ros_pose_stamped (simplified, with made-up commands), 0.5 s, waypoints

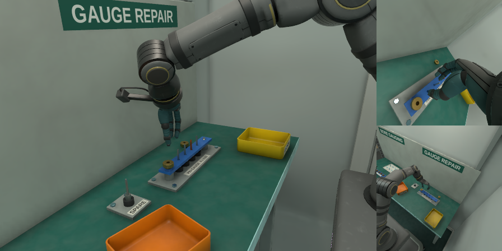R 540 69 897, 0 0 -100, 30 -95 0, 35, tips 12 16 104, 20 63 105, 5 63 105. Base. Camera 199 552 1142, 48 -80 -35, -86 -51 -3
pose: {position: {x: 0.5399, y: 0.0688, z: 0.8970}, orientation: {x: -0.988, y: -0.154, z: 0.000, w: 0.002}}
gripper: {position: 0.0345}
thumb: {thumb_x: 0.0122, thumb_y: 0.0158, thumb_z: 0.1043}
index: {index_x: 0.0202, index_y: 0.0628, index_z: 0.1050}
middle: {middle_x: 0.0053, middle_y: 0.0631, middle_z: 0.1051}
base: {forward: 0.0000, left: 0.0000, turn_left: 0.000}

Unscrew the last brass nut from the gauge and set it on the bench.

pose: {position: {x: 0.5240, y: 0.1082, z: 0.8632}, orientation: {x: -0.983, y: 0.184, z: -0.001, w: -0.002}}
gripper: {position: 0.0348}
thumb: {thumb_x: 0.0123, thumb_y: 0.0156, thumb_z: 0.1044}
index: {index_x: 0.0201, index_y: 0.0631, index_z: 0.1050}
base: {forward: 0.0000, left: 0.0001, turn_left: 0.000}
